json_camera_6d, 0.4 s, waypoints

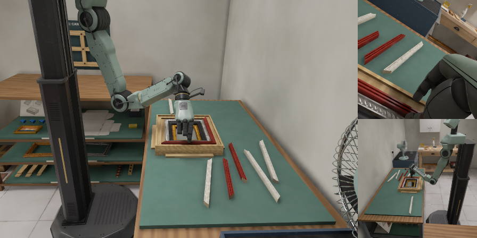R 44 79 1131, 5 93 36, 1 36 -93, 12, tips 19 35 148, 21 78 150, 8 53 87, -13 49 79. Base. Camera 614, 4 -92 -40
{"arm": {"position": [0.044, 0.079, 1.131], "rotation": [0.998, -0.055, -0.010, 0.010, 0.359, -0.933], "gripper": 0.012, "thumb": [0.019, 0.035, 0.148], "index": [0.021, 0.078, 0.150], "middle": [0.008, 0.053, 0.087], "ring": [-0.013, 0.049, 0.079]}, "base": [0.000, 0.000, 0.000]}

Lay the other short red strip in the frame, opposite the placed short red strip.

{"arm": {"position": [0.061, 0.077, 1.108], "rotation": [0.984, -0.108, 0.141, 0.171, 0.362, -0.916], "gripper": 0.011, "thumb": [0.019, 0.035, 0.149], "index": [0.021, 0.078, 0.150], "middle": [0.008, 0.053, 0.090], "ring": [-0.014, 0.049, 0.079]}, "base": [0.000, 0.000, 0.000]}
